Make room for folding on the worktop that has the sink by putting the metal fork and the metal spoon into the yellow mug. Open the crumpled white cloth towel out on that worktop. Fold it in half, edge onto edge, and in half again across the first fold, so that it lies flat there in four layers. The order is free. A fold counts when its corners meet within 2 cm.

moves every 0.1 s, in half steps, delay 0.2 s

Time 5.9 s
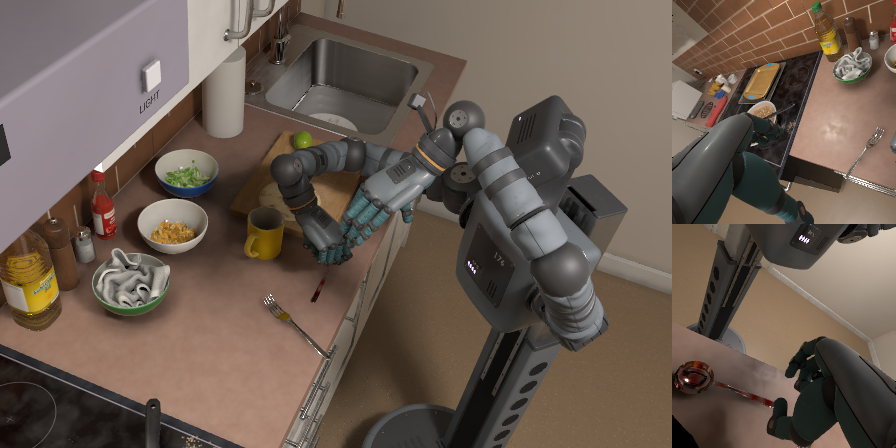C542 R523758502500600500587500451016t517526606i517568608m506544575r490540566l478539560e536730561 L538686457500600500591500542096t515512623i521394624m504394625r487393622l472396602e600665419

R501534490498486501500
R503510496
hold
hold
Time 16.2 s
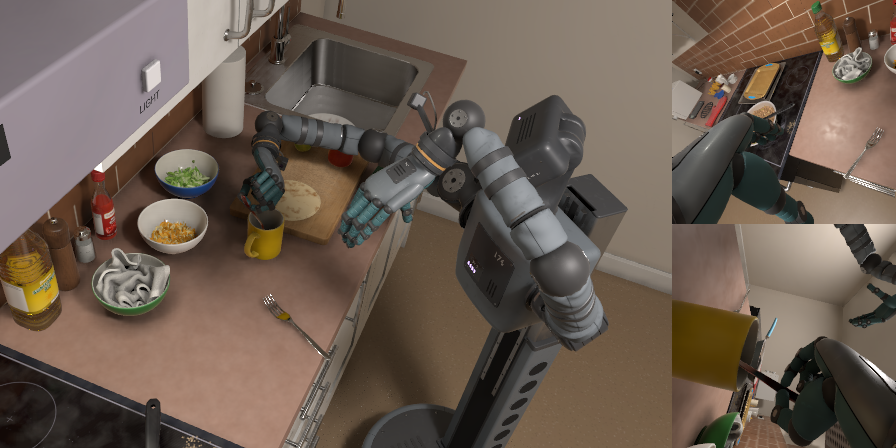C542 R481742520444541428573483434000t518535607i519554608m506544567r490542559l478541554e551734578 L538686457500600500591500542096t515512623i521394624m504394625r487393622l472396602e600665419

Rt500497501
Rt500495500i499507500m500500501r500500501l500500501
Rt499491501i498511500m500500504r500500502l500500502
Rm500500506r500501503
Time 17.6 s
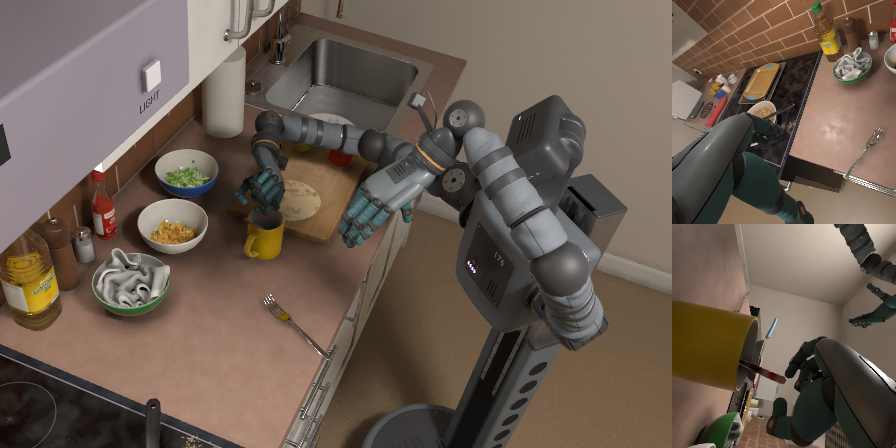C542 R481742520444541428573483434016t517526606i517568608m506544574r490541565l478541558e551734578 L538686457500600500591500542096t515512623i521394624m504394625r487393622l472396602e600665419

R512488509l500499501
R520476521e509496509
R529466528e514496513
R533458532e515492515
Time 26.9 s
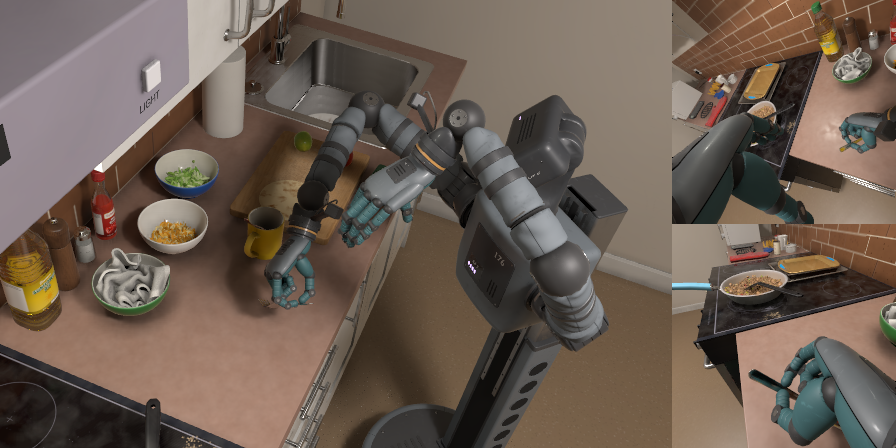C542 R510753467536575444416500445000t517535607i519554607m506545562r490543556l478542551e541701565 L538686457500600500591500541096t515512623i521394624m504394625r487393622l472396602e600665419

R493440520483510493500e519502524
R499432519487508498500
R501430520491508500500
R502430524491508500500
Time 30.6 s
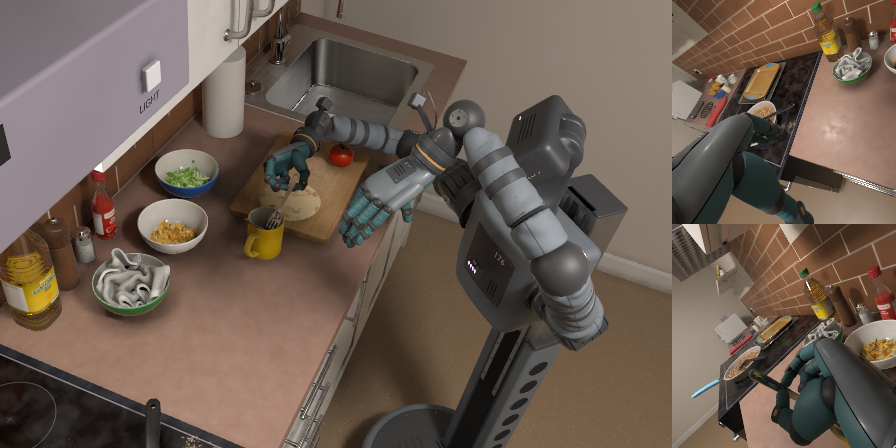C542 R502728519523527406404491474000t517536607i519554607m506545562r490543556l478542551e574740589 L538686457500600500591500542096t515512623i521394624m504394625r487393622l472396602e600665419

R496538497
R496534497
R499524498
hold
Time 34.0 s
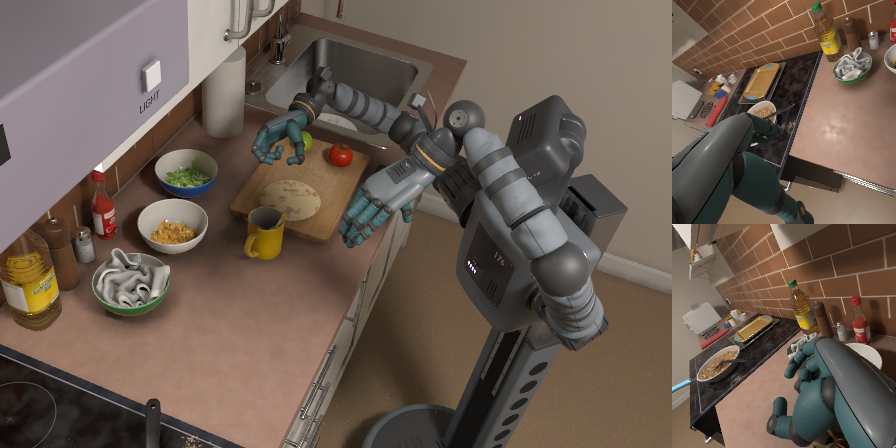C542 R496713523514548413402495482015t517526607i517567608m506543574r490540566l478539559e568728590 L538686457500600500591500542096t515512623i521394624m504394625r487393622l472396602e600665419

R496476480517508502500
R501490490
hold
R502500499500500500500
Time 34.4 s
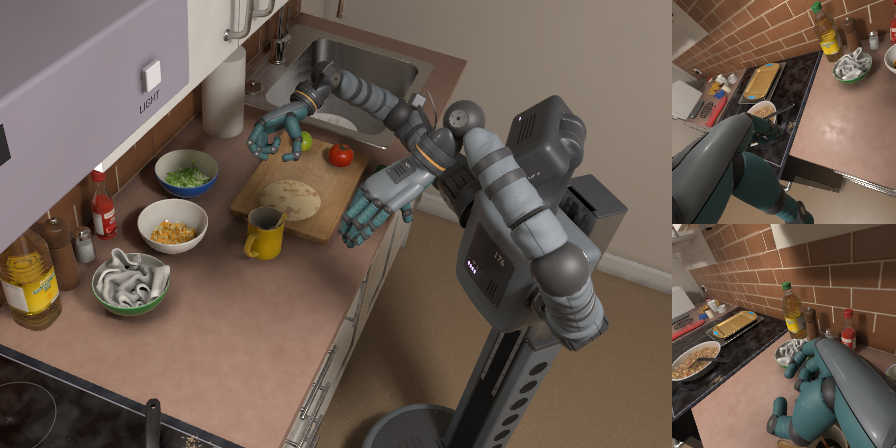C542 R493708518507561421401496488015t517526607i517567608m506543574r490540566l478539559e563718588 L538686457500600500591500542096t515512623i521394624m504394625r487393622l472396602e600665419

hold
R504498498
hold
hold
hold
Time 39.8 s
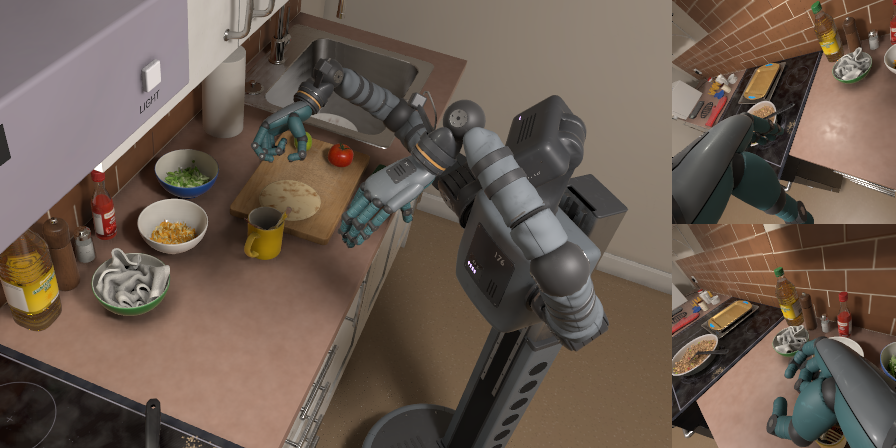C542 R497709520512559421401508490015t517526607i517567608m506543574r490540566l478539559e563718588 L538686457500600500591500542096t515512623i521394624m504394625r487393622l472396602e600665419

R514502497500500491500e500498500
R515504494500500491500e499498498
R515502494501500490500e499496498
R514502492501500490500e497494499 L504500498
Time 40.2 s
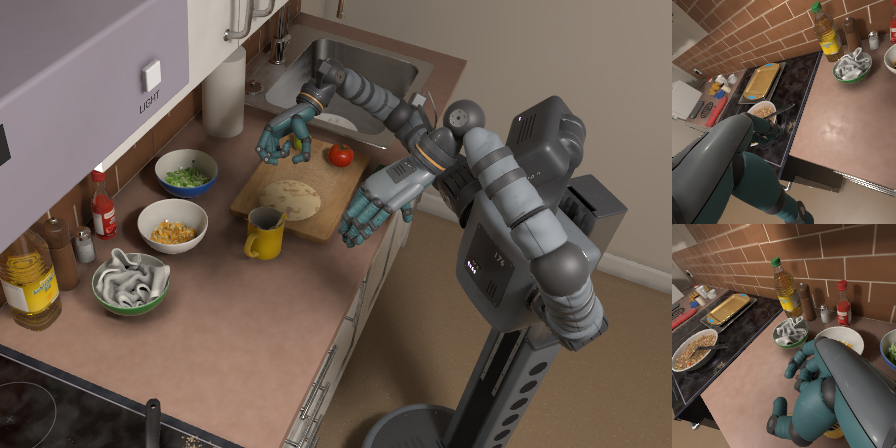C542 R499710520516558420401515491015t517526607i517567608m506543574r490540566l478539559e563719588 L538686457500600500591500541096t515512623i521394624m504394625r487393622l472396602e600666419

R514502492502500492500e496492497
R514502492502500492500e496492497
R515500490502500492500e496490497
R515500490504498491500e495488498
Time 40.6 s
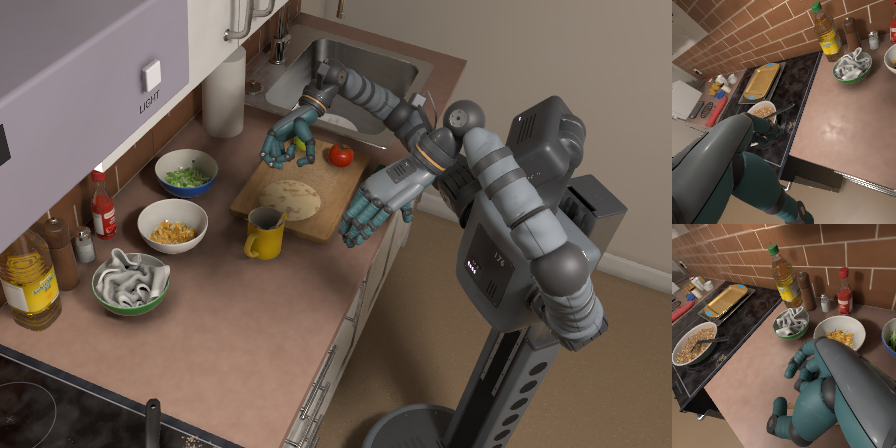C542 R502711518520558421403522492015t517526607i517567608m506543574r490540566l478539559e563718588 L538686457500600500591500541096t515512623i521394624m504394625r487393622l472396602e600666419

R513500491505498493500e494486497
R508502489504500495500e458538477 Le496500502
R499504485505502497500e484494491
R485510476506502499500e439548462 Le496498502
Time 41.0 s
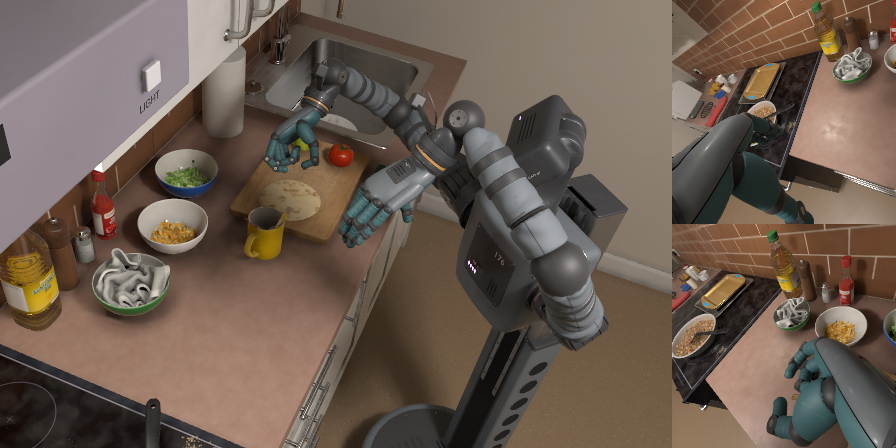C542 R504711516524559423404528492015t517526607i517567608m506543574r490540566l478539559e562716587 L538686457500600500591500541096t515512623i521394624m504394625r487393622l472396602e600665419

R469514467508502502500e423554450 Le496500502
R458516459510502506500e416558441 Le496502502
R460510460512502509500e473472476
R468502462513502511500e490444481
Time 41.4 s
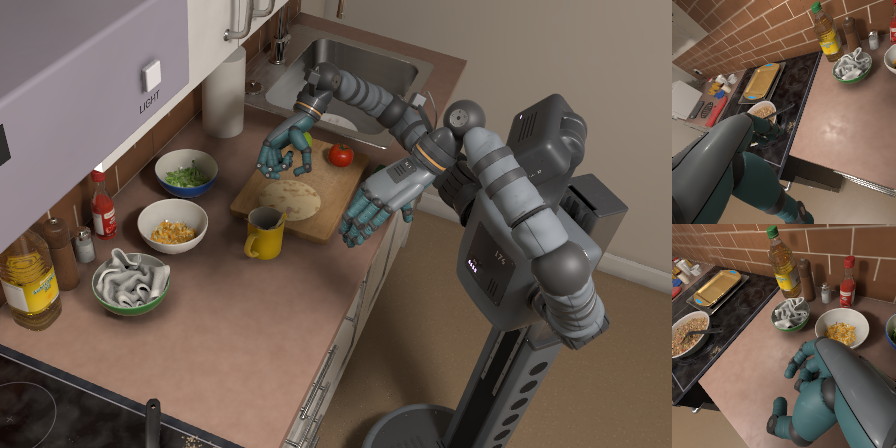C542 R499714511523563426404528494015t517526607i517567608m506543574r490540566l478539559e558714584 L538686457500600500591500541096t515512623i521394624m504394625r487393622l472396602e600665419

R468494462515502515500
R468490461517502516500
R473490462519502515500
R478488467517504516500
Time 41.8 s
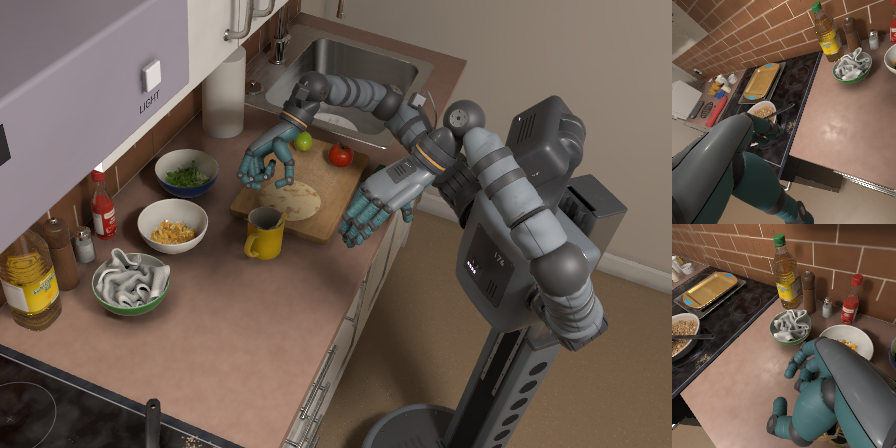C542 R491714503517572433402520497015t517526607i517567608m506543574r490540566l478539559e553705579 L538686457500600500591500542096t515512623i521394624m504394625r487393622l472396602e600666419

R480486472517504516500
R482482475515502515500
R486480478514502513500
R491482482514504513500
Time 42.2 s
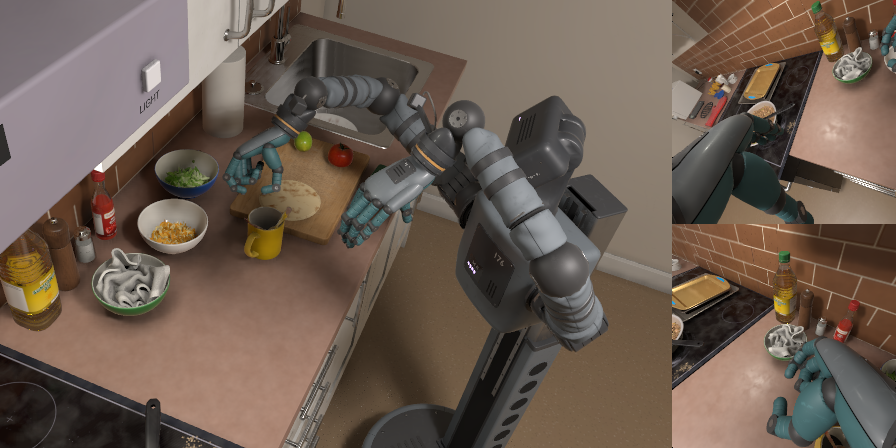C542 R485712497507582444400509501015t517526607i517567608m506543574r490540566l478539559e549696572 L538686457500600500591500542096t515512623i521394624m504394625r487393622l472396602e600665419

R492484486511504512500
R493484488508502511500
R495486491507502510500
R499490494506502506500
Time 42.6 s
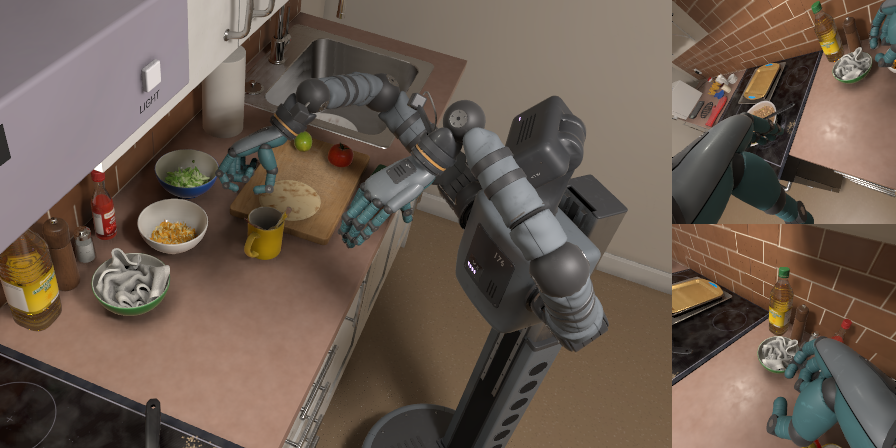C542 R481709494498587451400500503015t517526607i517567608m506543574r490540566l478539559e547691567 L538686457500600500591500542096t515512623i521394624m504394625r487393622l472396602e600665419

R500494496504502503500
hold
R504498498501500502500
hold
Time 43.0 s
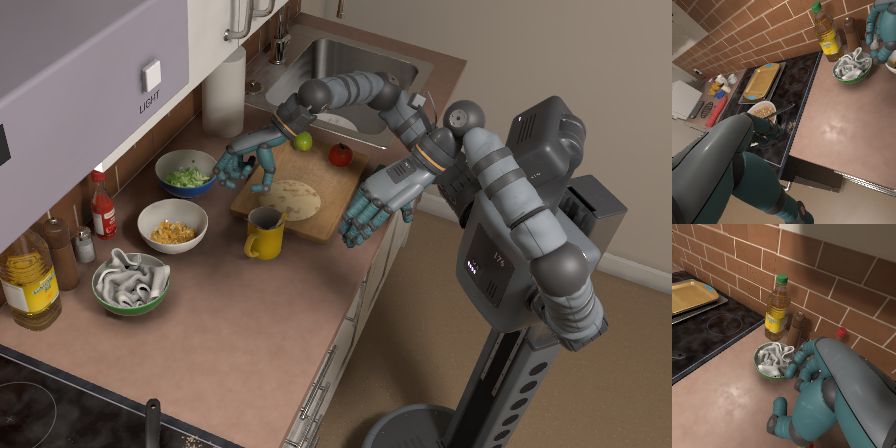C542 R480707493494589455400496505015t517526607i517567608m506543574r490540566l478539559e547689564 L538686457500600500591500542096t515512623i521394624m504394625r487393622l472396602e600665419

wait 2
Rt500499502i499502503
Rt501493510i498510512
Rt502479517i497524517
Rt501469515i499532512
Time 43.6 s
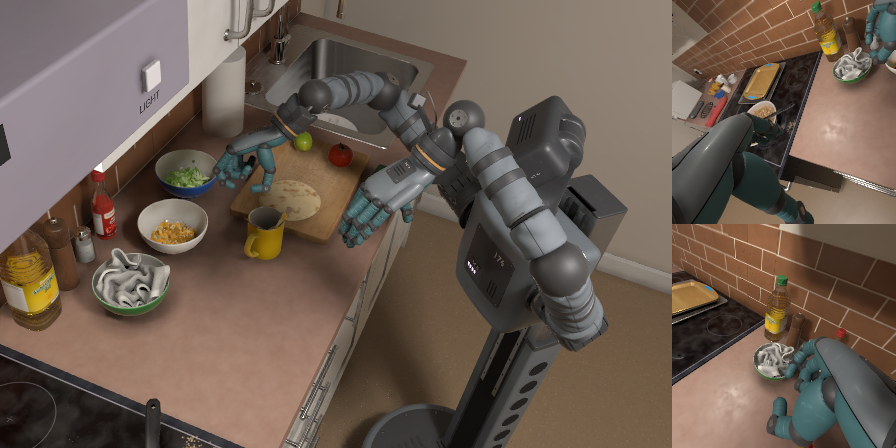C542 R480707493493589455400495505016t517526608i517569610m506543574r490540566l478539559e547689564 L538686457500600500591500541096t515512623i521394624m504394625r487393622l472396602e600665419

Rt499471507i500526504
Rt498482500
Rt497492499i501505499
Rt497496499i500501500
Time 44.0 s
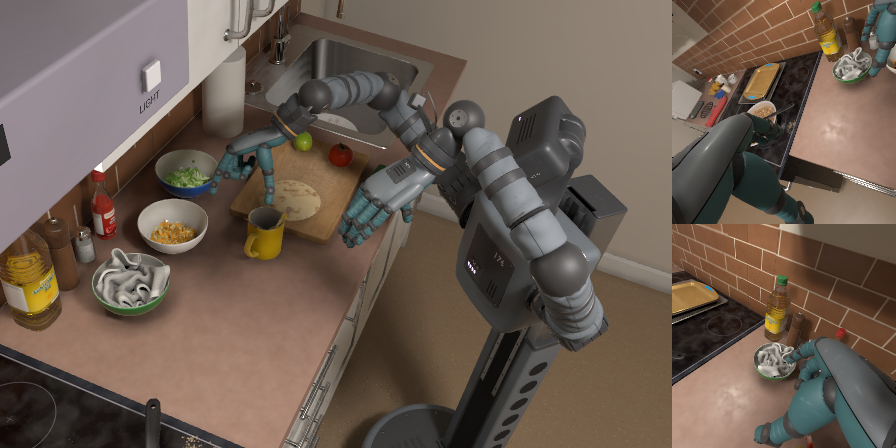C542 R480707493493589455400495505065t518494624i515603624m506543574r490540566l478539559e547689564 L538686457500600500591500542096t515512623i521394624m504394625r487393622l472396602e600665419

hold
R505498502t499506501i499498501
R513502516491496500500t500512501i500493501
R523504531481492499500t500516501i500489501
R531506545474488498500t500513500i500488500
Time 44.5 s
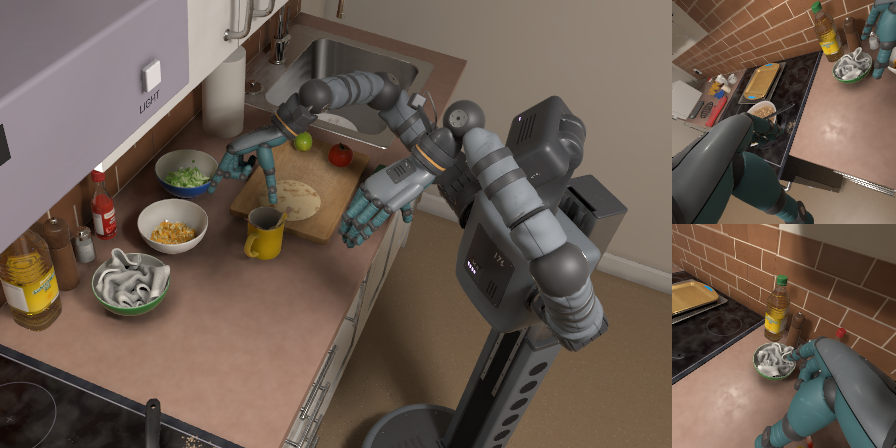C542 R480707493494589454400495504068t515491624i515604624m506543574r490540566l478539559e547689564 L538686457500600500591500542096t515512623i521394624m504394625r487393622l472396602e600665419

R536508551470486498500t500512500i500493499
R538508554468486499500t500513500i500492499
R537508553468486499500t500508500i500489500
R537508553469486496500t500505500i500487500
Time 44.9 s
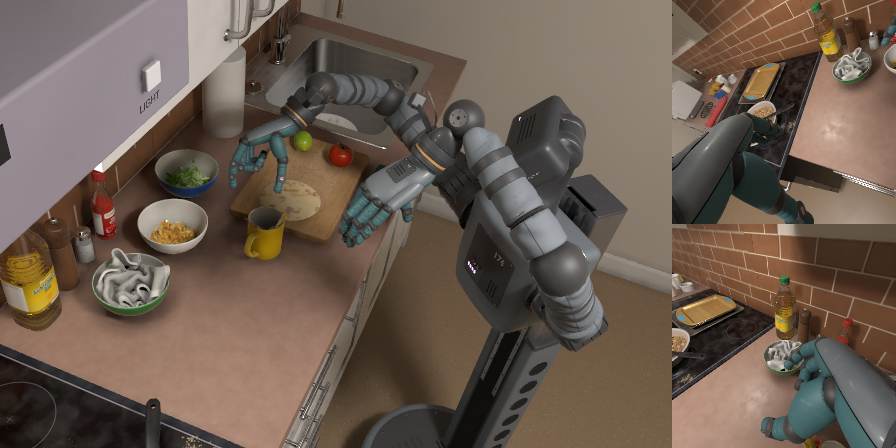C542 R487708503500577436400496496044t515508624i515590625m506543574r490540566l478539559e552700577 L538686457500600500591500541096t515512623i521394624m504394625r487393622l472396602e600665419

R537510553469486496500t500503500i500494500
R537510553467486497500i500495500
R537510553468486499500t500499500i500498500
R534508546472488499500t500503500i500493500m500500499r500500499l501500499
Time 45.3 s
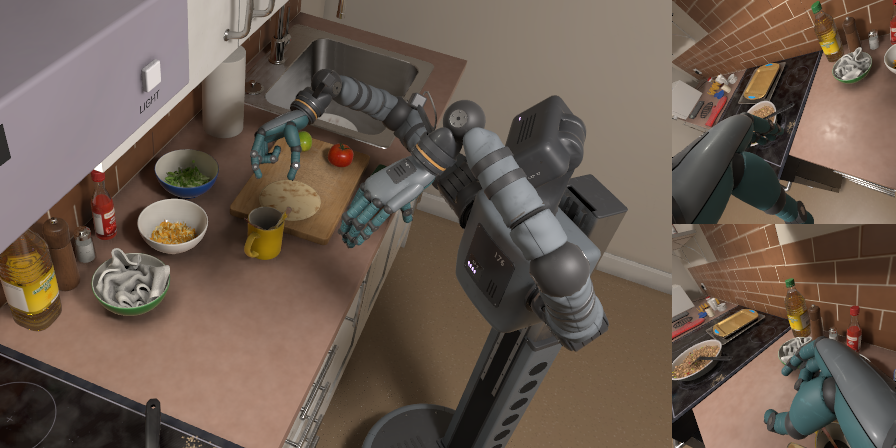C542 R495710515508559419401496487030t515516624i515578625m506543574r490540566l478539559e562717587 L538686457500600500591500542096t515512623i521394624m504394625r487393622l472396602e600666419

R528506535478490498500t500499500i500499500m500500501r500500501l501500501
R518504520487492498500t500506500i500496500m500500499r500500499l501500500
Rt499500500i500503500m500500501r500500501l500500501
R504500498500500500500t500500499i500502500
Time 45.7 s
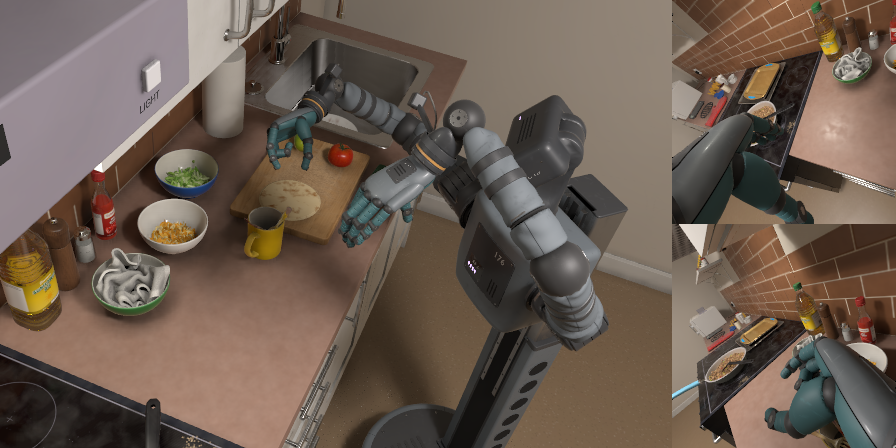C542 R501711524516542410402493480027t515517624i515574625m506543574r490540566l479539559e570729590 L538686457500600500591500541096t515512623i521394624m504394625r487393622l472396602e600666419

Rt500498500
hold
hold
R502498499e494504497
Re490512494
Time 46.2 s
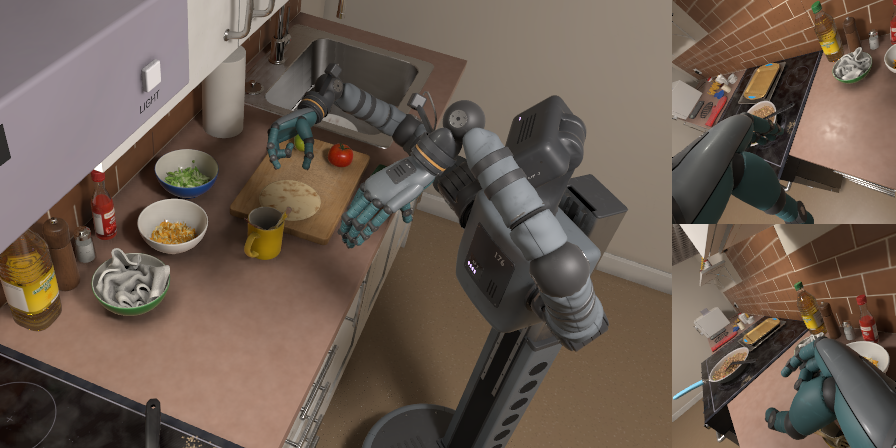C542 R501711524517541410402493479028t515517624i515576625m506543574r490540566l479539560e571730590 L538686457500600500591500542096t515512623i521394624m504394625r487393622l472396602e600666419

Re486518491
hold
Re489514492
Re484520488
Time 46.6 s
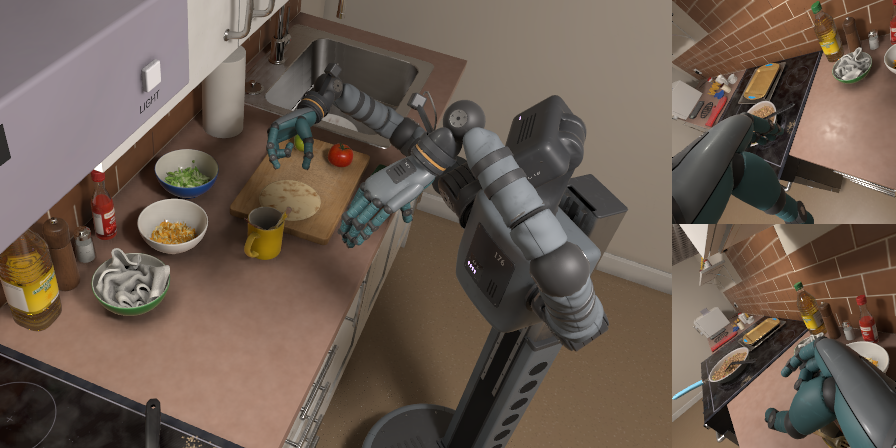C542 R501711524517541410402493479028t515517624i515576625m506543574r490540566l479539560e569733589 L538686457500600500591500542096t515512623i521394624m504394625r487393622l472396602e600666419

Re483522486
Re483520486
Re483520486
Re479522482
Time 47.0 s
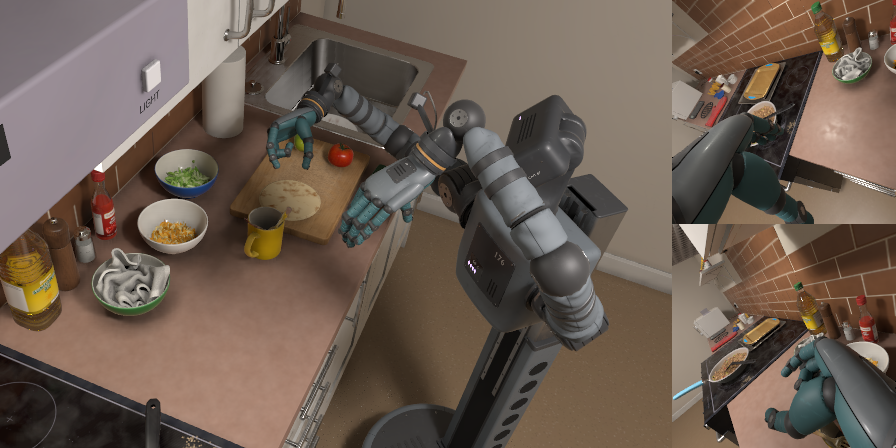C542 R501711524516541410402494479028t515517624i515576625m506543574r490540566l479539560e567737587 L538686457500600500591500541096t515512623i521394624m504394625r487393622l472396602e600665419

Re478524480
Re477522478
Re474524473
Re472524470
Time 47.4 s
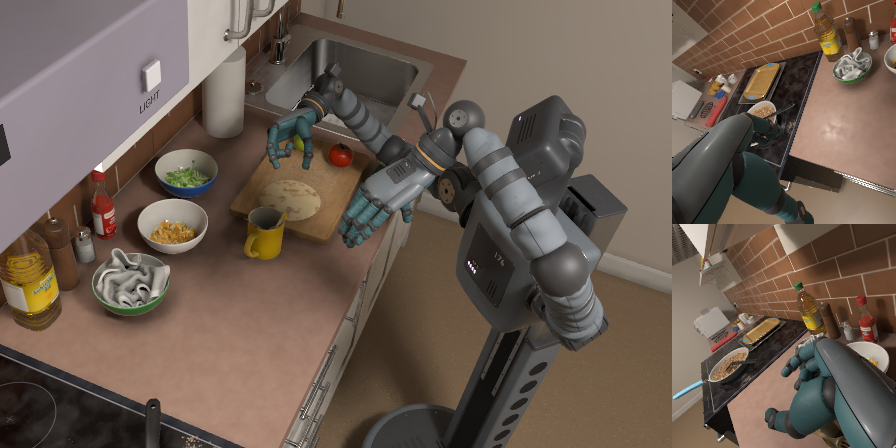C542 R501711524517541410402494479028t515517624i515576625m506543574r490540566l479539560e562742583 L538686457500600500591500542096t515512623i521394624m504394625r487393622l472396602e600666419

Re472522470
R495498491504502500500e472508474
R482498480514506501500e474480489
R467496468522508502500e478456505
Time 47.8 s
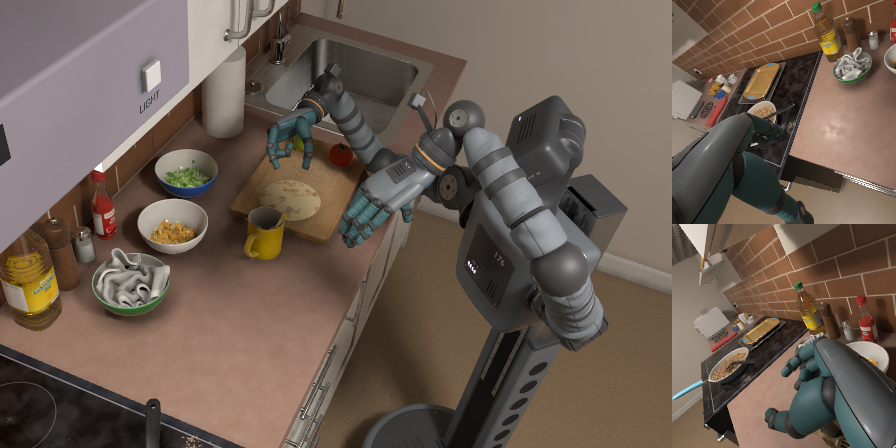C542 R501711524517541410402494479028t515517624i515576625m506543574r490540566l479539560e557748577 L538686457500600500591500542096t515512623i521394624m504394625r487393622l472396602e600666419

R456494460526510502500e478438510
R450496459530514502500e463442490
R450496459530514502500e453454471
R450496454529514503500
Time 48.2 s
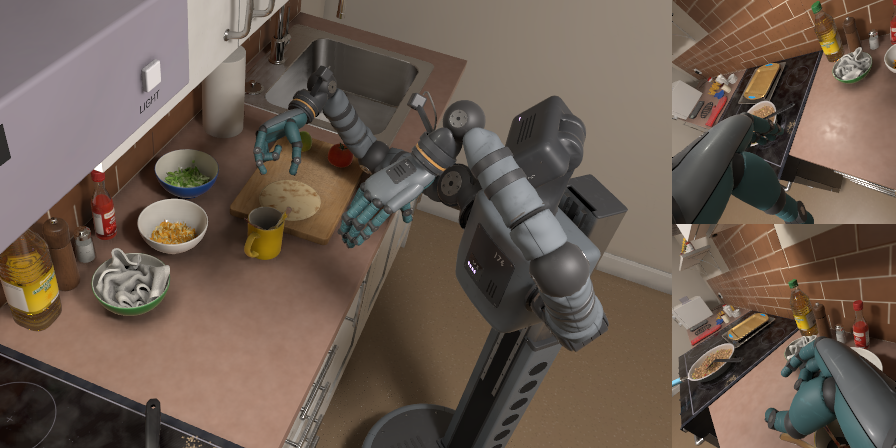C542 R494711518512554417401496483028t515517624i515576625m506543574r490540566l479539560e551739576 L538686457500600500591500542096t515512623i521394624m504394625r487393622l472396602e600665419

R449498452531514504500
R449500452533514503500
R449506452533514503500
R449514452532514505500
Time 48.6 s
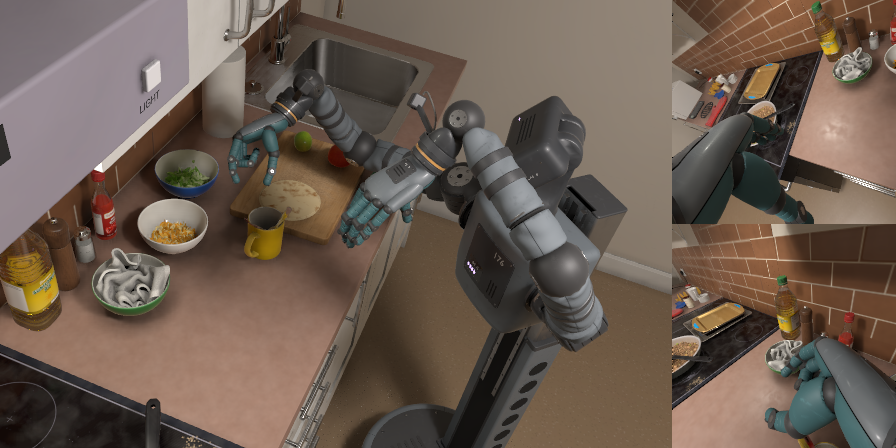C542 R481712509503572431400497493028t515517624i515576625m506543574r490540566l479539560e540730567 L538686457500600500591500542096t515512623i521394624m504394625r487393622l472396602e600666419

R449520452532514505500
R452528453531516504500
R453536455531514504500
R453546455531514504500
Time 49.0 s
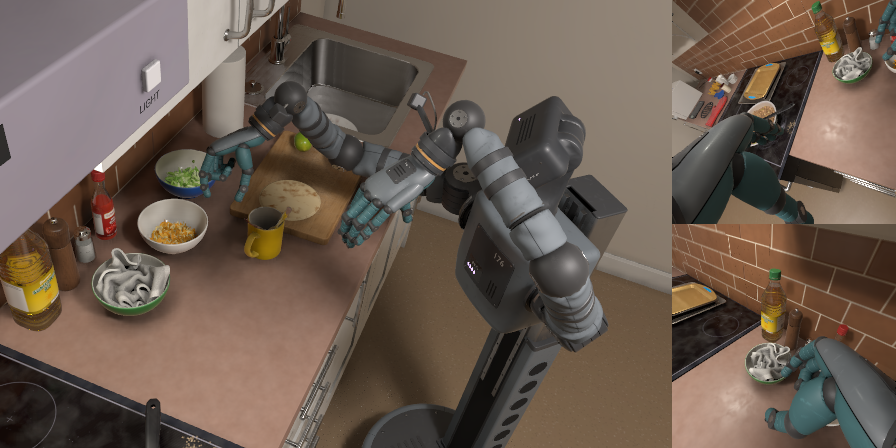C542 R469715499495588452400496502028t515517624i515576625m506543574r490540566l479539560e531723552 L538686457500600500591500542096t515512623i521394624m504394625r487393622l472396602e600666419

R453554455533514503500
R454562457533514503500
R454566457531514504500
R458562459529512503500
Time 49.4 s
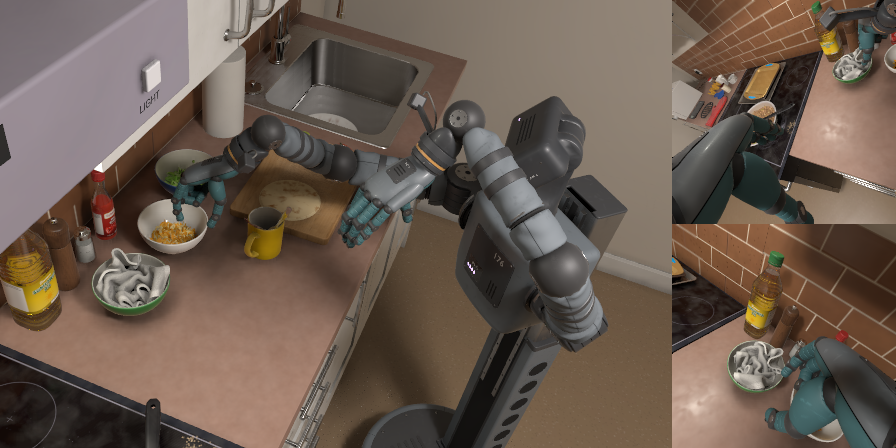C542 R457726490490597476401493512028t515517624i515576625m506543574r490540566l479539560e527720537 L538686457500600500591500542096t515512623i521394624m504394625r487393622l472396602e600666420

R469550467524510503500
R481536476515508503500
R493518490
R502506499501500502500
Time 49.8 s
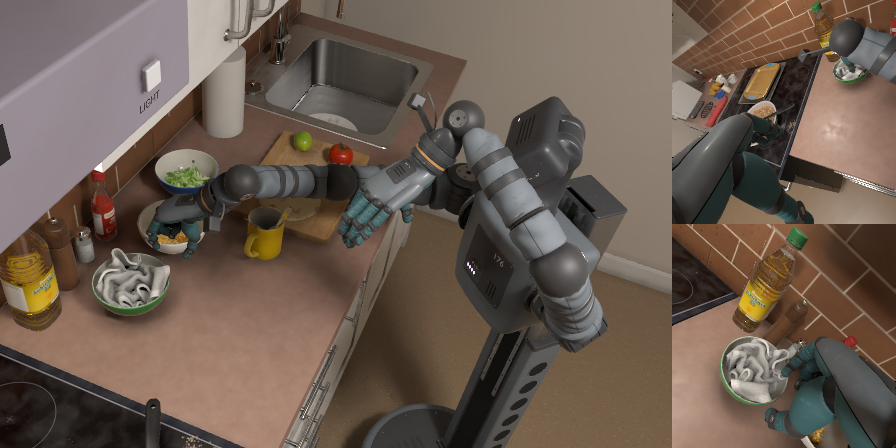C542 R447739483487599500403488519028t515517624i515576625m506543574r490540566l479539560e527717519 L538686457500600500591500542096t515512623i521394624m504394625r487393622l472396602e600666420

hold
hold
hold
hold
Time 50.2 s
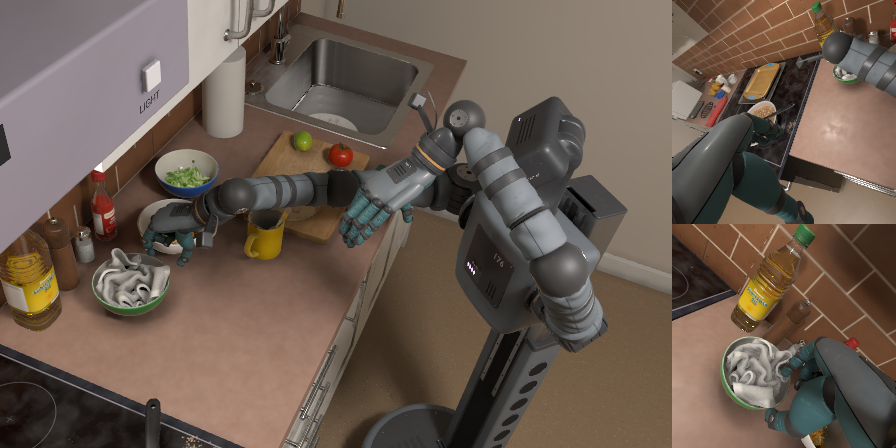C542 R446741482486599503403486520028t515517624i515576625m506543574r490540566l479539560e528717516 L538686457500600500591500541096t515512623i521394624m504394625r487393622l472396602e600665420

R506500499
hold
hold
R503512501499500498500t500502500i500499500
R496526502500500496500t500503500
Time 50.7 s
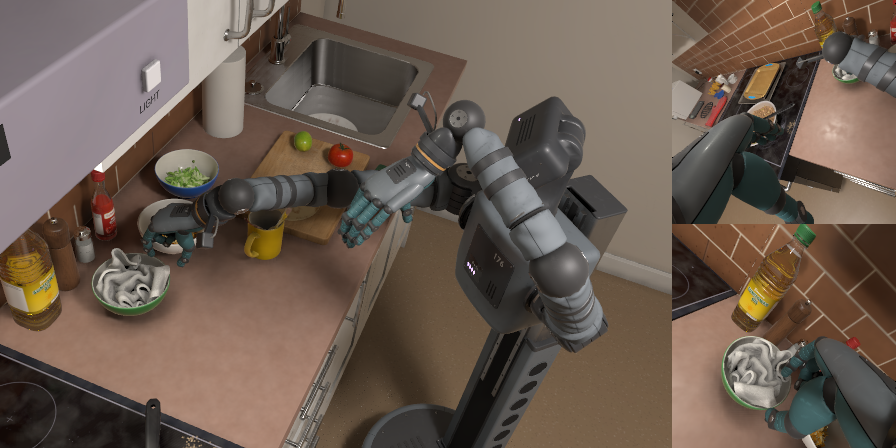C542 R446742481486599502403486520028t515517624i515576625m506543574r490540566l479539560e528718516 L538686457500600500591500542096t515512623i521394624m504394625r487393622l472396602e600666420

R491536500500500496500t501507499i501494499m500500498r500500498l500500499
R491540500t500501500i500499500m499500500r500500499l500499500
R498540501499500498500t500504500i500496500m500500499l500500499
R501532502t500499501i500500501m500500501r500500501l500500501
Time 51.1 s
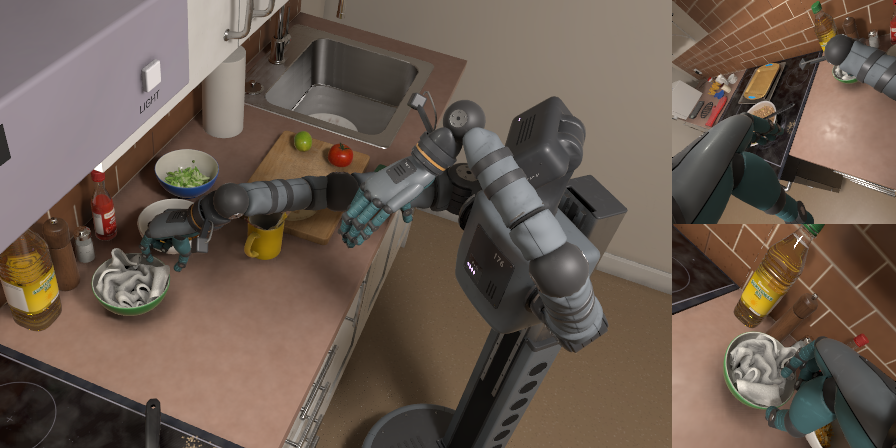C542 R444747482489599502403489520024t515520624i515575625m506543574r490540566l479539560e528718513 L538686457500600500591500542096t515512623i521394624m504394625r487393622l472396602e600666420

R503526501t500503500i500497500l501500500
R507522501t500498500i500501500
R507512501
hold
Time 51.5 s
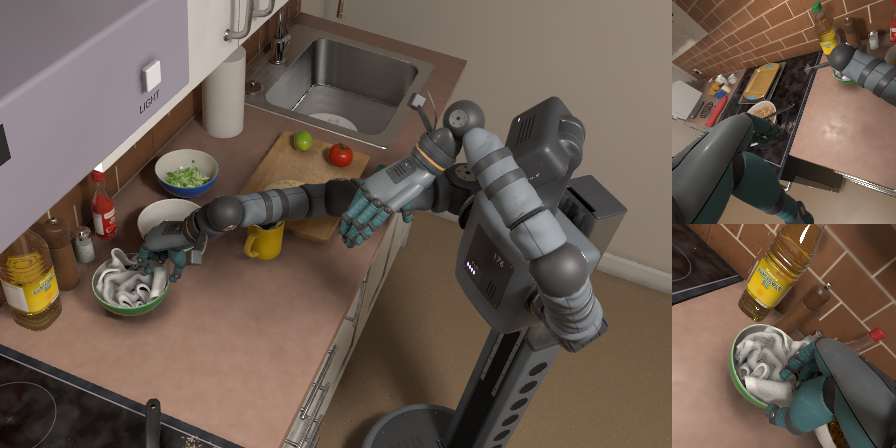C542 R443755482490599502403490520021t515522625i515572626m506543574r490540566l478539560e528721512 L538686457500600500591500542096t515512623i521394624m504394625r487393622l472396602e600666420

hold
hold
hold
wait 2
R506498503
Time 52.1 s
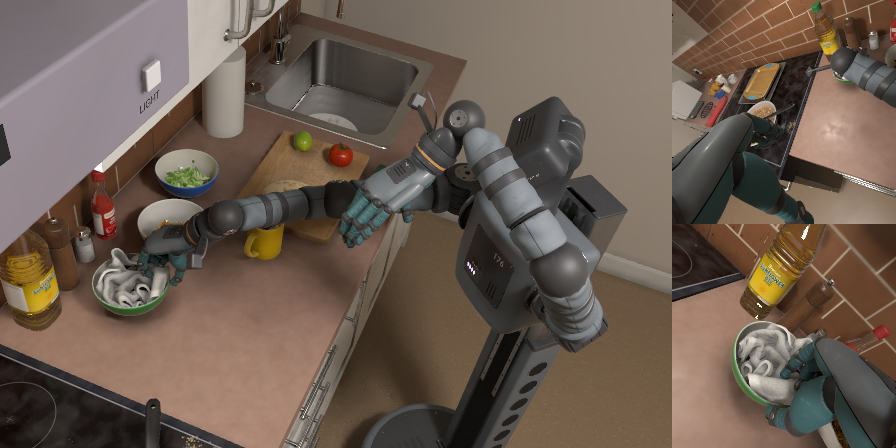C542 R443756482490599502403490520023t515520624i515573625m506543574r490540566l479539559e528722513 L538686457500600500591500542096t515512623i521394624m504394625r487393622l472396602e600666420

hold
R507498501
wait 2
Rt500506500i500496500
hold
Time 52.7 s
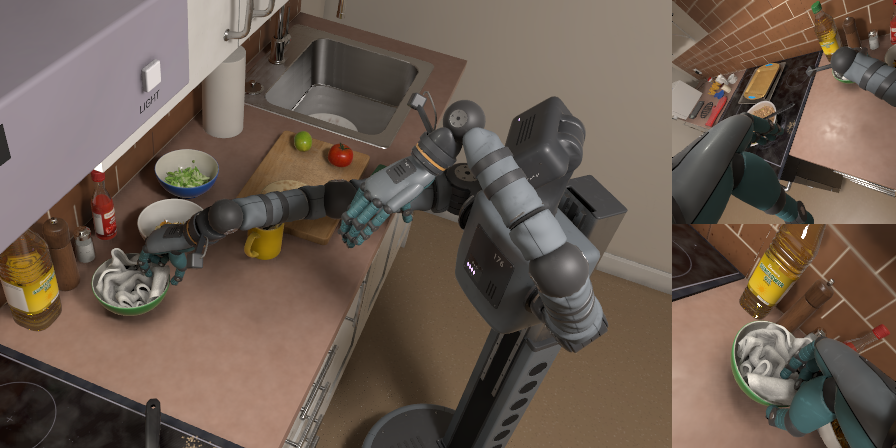C542 R443756482490599502403490520023t515520624i515573625m506543574r490540566l479539559e528722513 L538686457500600500591500542096t515512623i521394624m504394625r487393622l472396602e600666420

Ri500496500
Rt500505500i500495500
Rt500504500
Rt500504500i500495500
